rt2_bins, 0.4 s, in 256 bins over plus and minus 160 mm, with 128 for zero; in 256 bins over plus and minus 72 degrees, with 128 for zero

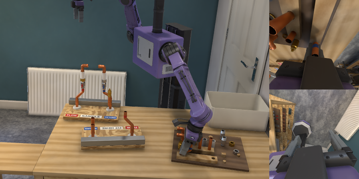R 421 -409 423, 0 0 -100, 0 -100 0, 94. L 314 715 47, 21 -16 -96, 60 80 0, 13. Base. Camera 1100 1671 878, -44 -80 -41, -89 46 4

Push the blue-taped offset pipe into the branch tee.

0 128 128 128 128 128 128 0 130 125 165 128 128 128 254 128 128 128
